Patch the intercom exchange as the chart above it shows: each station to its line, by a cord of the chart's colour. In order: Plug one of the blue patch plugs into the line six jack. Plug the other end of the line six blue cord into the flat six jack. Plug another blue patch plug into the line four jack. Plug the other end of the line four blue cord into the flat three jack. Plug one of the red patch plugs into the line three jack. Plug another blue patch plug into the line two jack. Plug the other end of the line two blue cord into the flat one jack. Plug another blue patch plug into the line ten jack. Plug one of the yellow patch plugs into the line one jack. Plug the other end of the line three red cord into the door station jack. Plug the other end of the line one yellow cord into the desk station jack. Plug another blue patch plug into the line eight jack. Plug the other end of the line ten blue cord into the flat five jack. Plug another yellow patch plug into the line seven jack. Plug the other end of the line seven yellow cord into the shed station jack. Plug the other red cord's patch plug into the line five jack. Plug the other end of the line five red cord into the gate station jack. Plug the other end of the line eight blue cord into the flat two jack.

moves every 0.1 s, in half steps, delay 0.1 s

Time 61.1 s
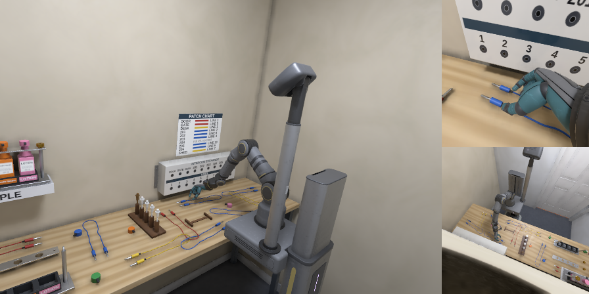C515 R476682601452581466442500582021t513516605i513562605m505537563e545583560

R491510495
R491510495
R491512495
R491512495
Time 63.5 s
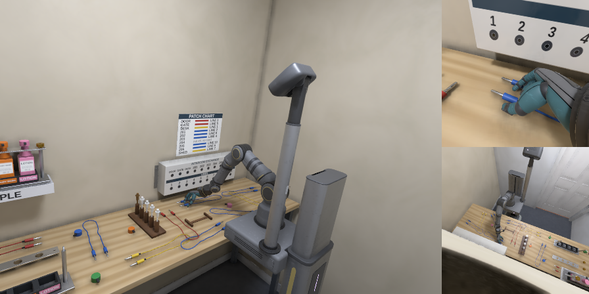C515 R469691596452581466442500582021t513516605i513562605m505537563e539590560

R501506501
R501506501
R500508500
R500500500t498500500
hold
Rt497500500i499500500
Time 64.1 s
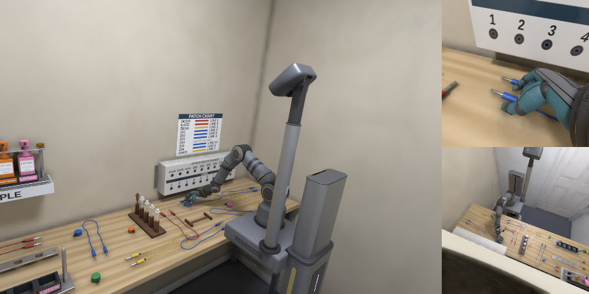C515 R469692596452581466442500582021t514516604i513562605m505537563e538591560

hold
Rt497501500
hold
Rt498504500i500497500
Rt499505500i500496500
Rt499505500i500496500
Rt499505500i500496500
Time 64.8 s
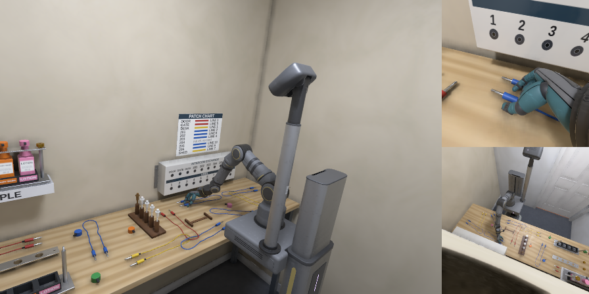C515 R469691596452581466442500582019t514517605i512560605m505537563e538590560

Rt499505500i500496500
Rt499506500i500495500
Rt499506499i500495500
Rt498506499i500495500
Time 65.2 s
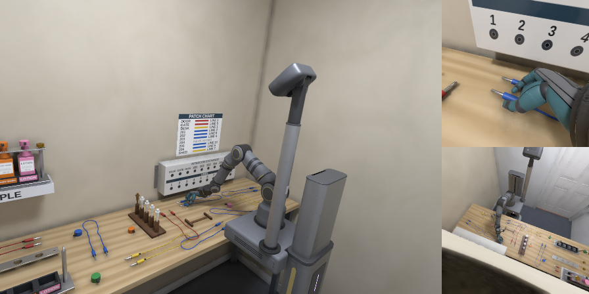C515 R469691596452581466442500582011t514522605i513556605m505537563e538590560

Rt499505500i501495500
Rt499504500i501495500
Rt499502500
Rt500505498i501495498m500500499
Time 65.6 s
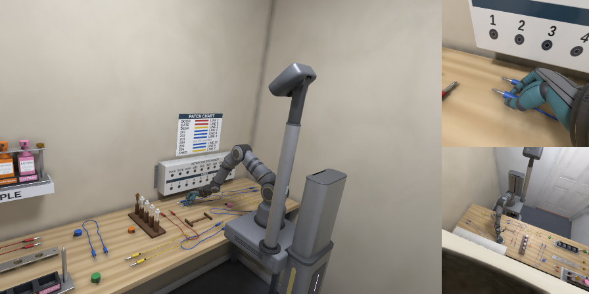C515 R469691596452581466442499582004t514527605i513551606m505537563e538590560

Rt500511496i501489496m500500497
Rt501516494i503485494
Rm500500497
Rt500512496i501488496m500500497
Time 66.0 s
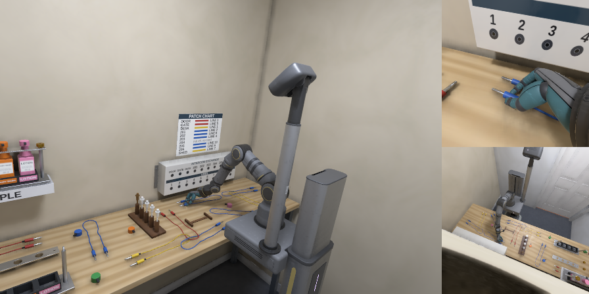C515 R469692596452581466442500582002t514528604i514550605m506537560e538590560

Rt500507498i499492497
Rt500506499i499493498m500500497
Rt500507498
Rt500509497i501491497m500500497
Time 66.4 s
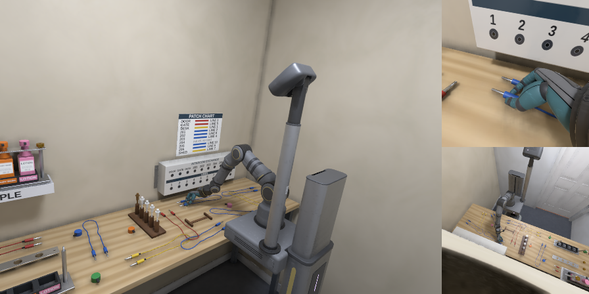C515 R469692596452581466442500582003t514528604i513550605m506537557e538590560

Rt501511496i502489496
R500494500t501513496i502487495m500500498
R500474500t501515495i503486494m500501498
R501448499500502503500
R508414494500508511500t500510497i501491497
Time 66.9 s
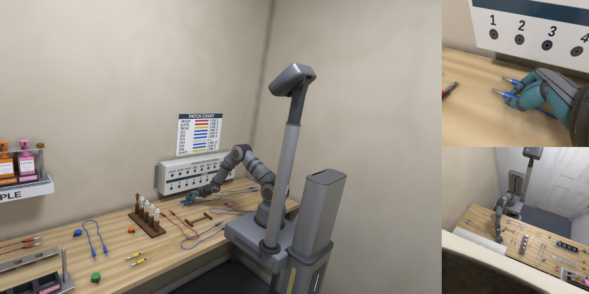C515 R469691596452581466442500582002t514528604i513549605m506537554e539590560

R517386485503516520500t501507498i500494498
R528362474506526531500
R537350464512536537500
R553346459519546538500t501509497i501491497
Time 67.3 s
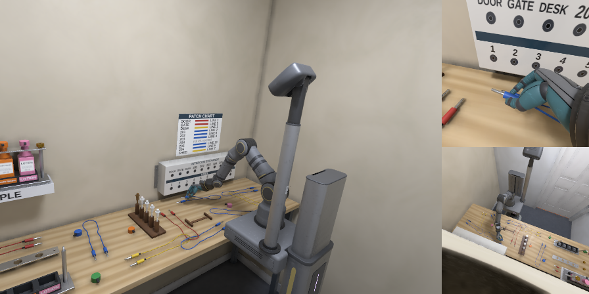C515 R471675595443577471448494585003t513528604i513550605m506538553e543579554

R570354464526554533500t501511497i501490497
R592376485530564523500t502512496i502488496
R609404507527572512500t502514495i502486495
R620440534521578498500t502515494i502485494
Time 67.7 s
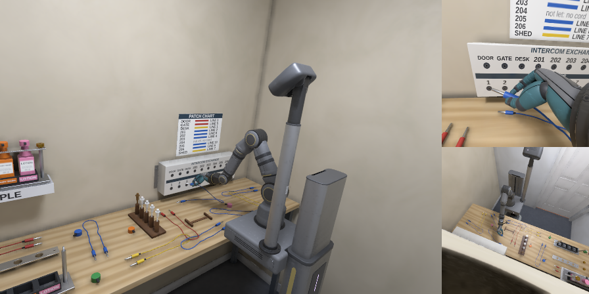C515 R479652590425567497475476594003t513528604i513550605m506538553e552563538

R620468551513580490500i503485494
R616492564502582483500
R608510573491580480500t502515495
R597528578478580482500
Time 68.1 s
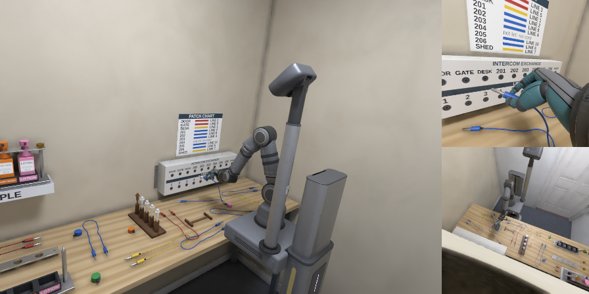C515 R497644597433567533513467593002t513529604i514549605m506538553e559558530

R581546586469576487500
R560568593460574492500
R536584601456568500500
R507590603456558508500
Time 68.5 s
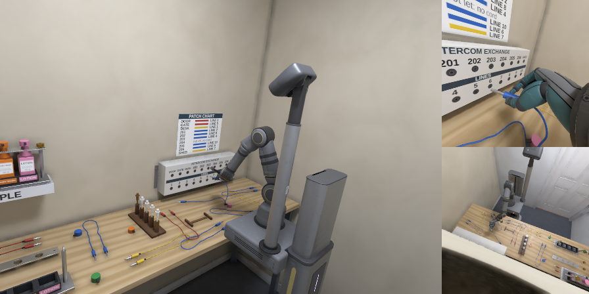C515 R512650610456577547548476584002t513529604i515549605m506538553e555560532

R484584601464546515500
R468568591475532515500
R461550576485520513500
R463534556
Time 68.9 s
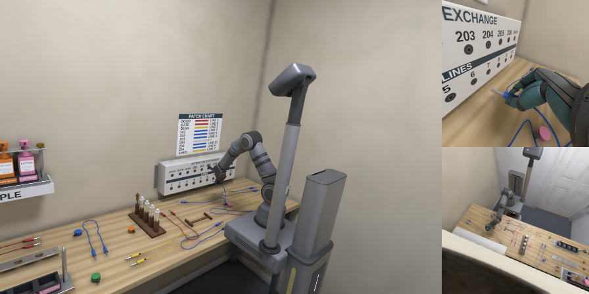C515 R512664625464584541570495571002t513529604i515549605m506538553e545570544

R471522539t503515494
hold
R492504512t503512496i501488496
Rt502507498i500493498
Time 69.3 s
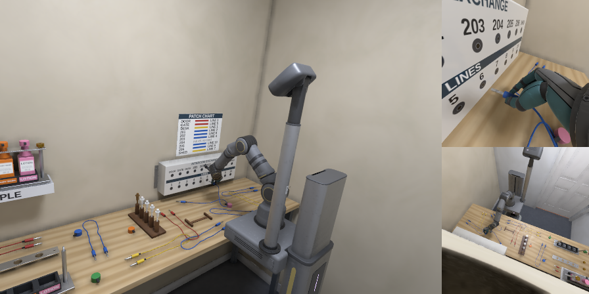C515 R507668633463584540574500568002t514529604i515549605m506538553e541576550

Rt501506499
hold
Rt500507498i500493498
Rm500500501
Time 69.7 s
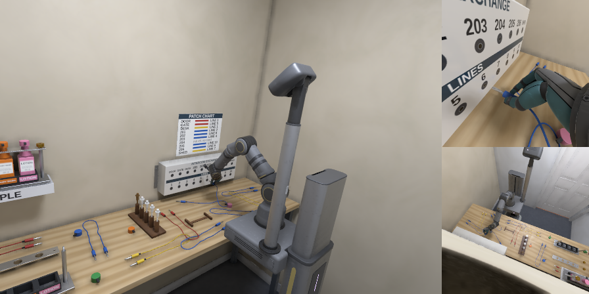C515 R506668633463584540574500568003t515528605i514550605m506538553e541577550

hold
hold
R493498510501488501500
R486498517503480503500
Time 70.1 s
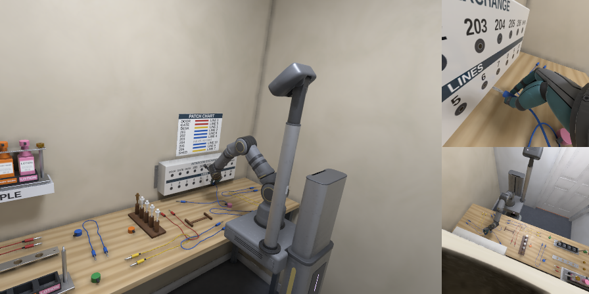C515 R506668633463584540574500568003t515528604i513550606m506538553e541577550

R486498520501480501500
R486500517501486501500
R488500516
R488500516
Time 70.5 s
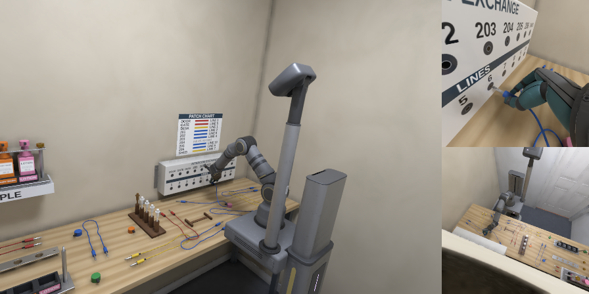C515 R504668636459583537567500574003t515528604i513550606m506538554e541577551

R489498514
R490498513t499506498
R492500509
R493500507
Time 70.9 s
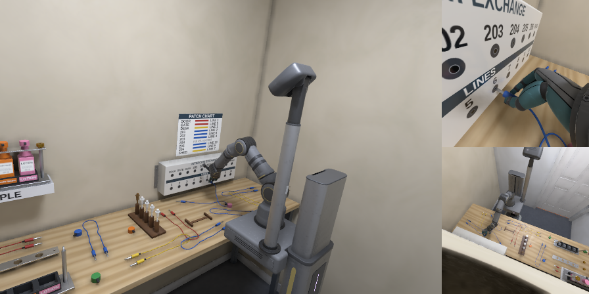C515 R502668638458583537566500575003t515528604i513550606m506538554e541579552

R494500506
R493498507
R493498507t500509498i501491497
R492498509t501510497i502490496m500500499
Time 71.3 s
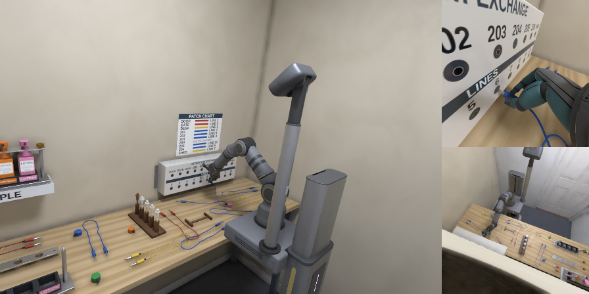C515 R501668639458583537566500575003t514528604i513550606m506538554e541580553

R492500509t501512496i502488495
R492500509t502514495i502487495
Rt503515495i503486495
Rt503516494i503485494
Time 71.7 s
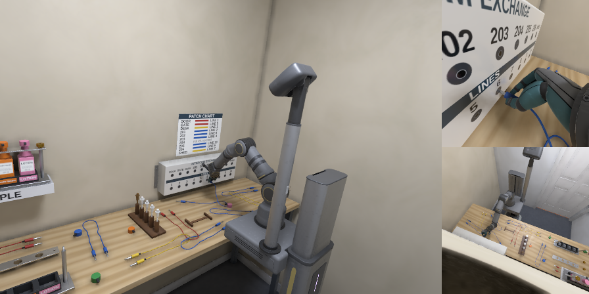C515 R501668640458583537566500575003t513528604i513549605m506538553e541580553

hold
hold
hold
Rt501507498i500492498
Rt500499500i500499500
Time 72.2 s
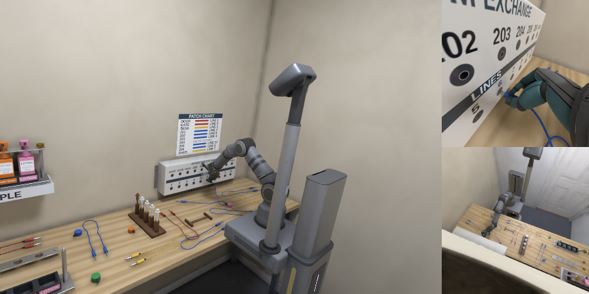C515 R500668640458583537566500575002t514529604i514550605m506538553e540580554

Ri500501500
Rt500499500i501501500
Rt500499500i500502500
Rt500498500i500502500
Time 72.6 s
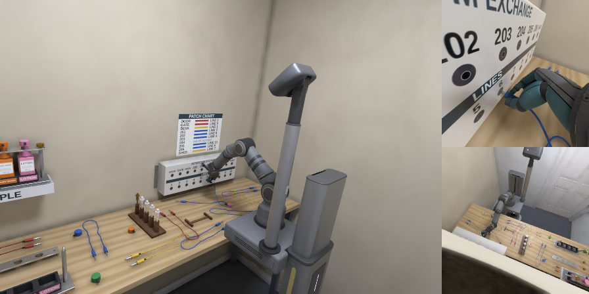C515 R500668640458583537566500575006t513527604i514552606m506538553e540580554

Rt500494500i500506500m500499504
Ri499506500m500500505
Rm500500505
Rt500498500m500500505
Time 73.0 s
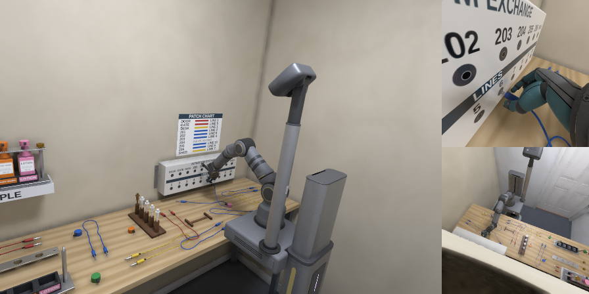C515 R500668640458583537566500575013t513522604i514558606m506537557e540581554

Rm500499504
Rm500499503
R506500494504504504500e488498486
R517504483510508513500m499500501
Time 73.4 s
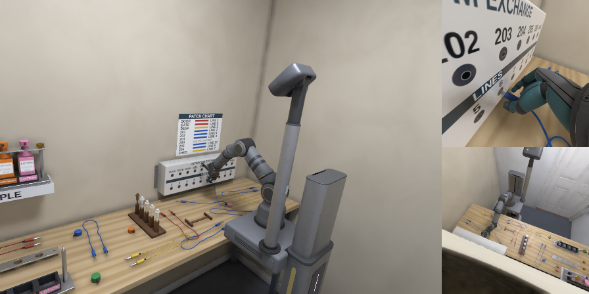C515 R500668640458583537566500575014t513521604i513559606m506536561e540581554

R523506473517514519500
R528508468522516524500
R522506474519516521500m500500501
R514504483513510515500
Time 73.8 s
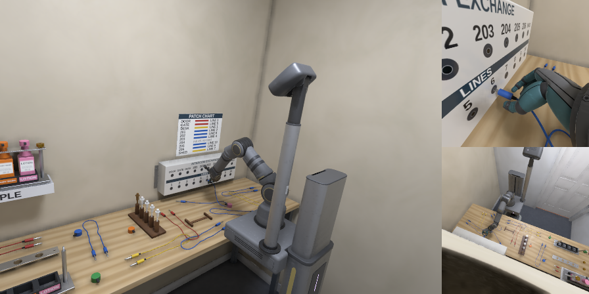C515 R503669637454575547571500570014t513521604i513559606m505536562e537580549

hold
hold
hold
hold
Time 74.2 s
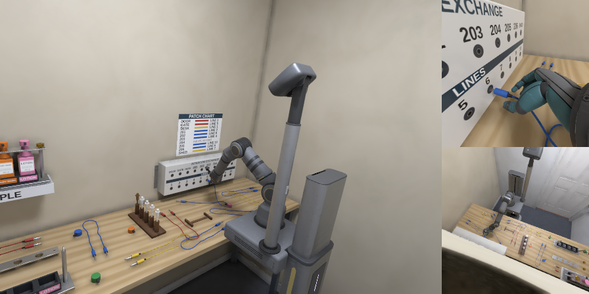C515 R504669635452571551573501568014t513521604i513559606m505536562e535580546

hold
Rt500505500i500494500
hold
Ri500494499
Rt500504500i500493499
Rt500504500
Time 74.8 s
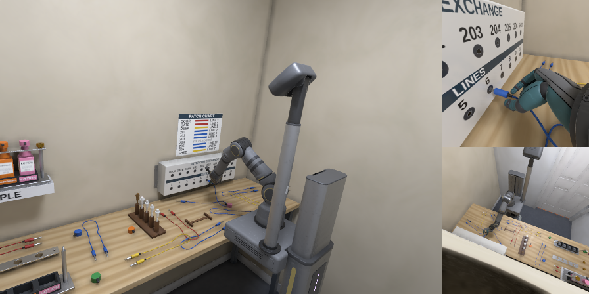C515 R504669635452571551573501568007t513525604i513553606m505536563e535580546

Rt500504500i500496500
Rt500504500i501496500
Rt500504500
Rt500504500i500501500
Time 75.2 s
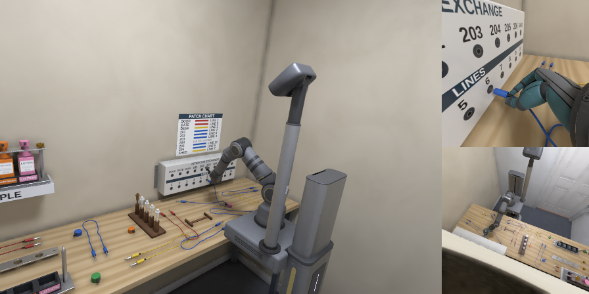C515 R504669635452571551573501568000t513529604i513548605m505536563e535580546

Rt499500500i500499500
Rt500506498i501493498m500500499
Rt501508497i502488496m500500497
R499500504i501491497
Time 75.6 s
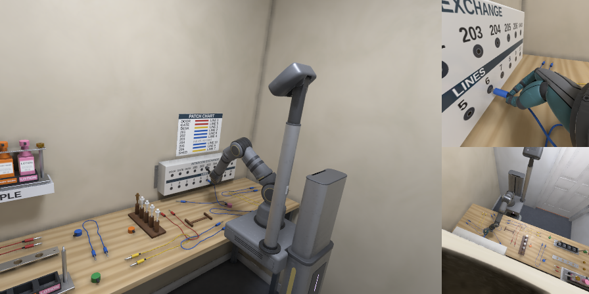C515 R504669635452571551573501568000t513531604i514547605m505536562e535580546

R493498510m500500497
R488498516i501491497m500500497
R482498522t501509497
R479500525t502511496i502489495m500500497
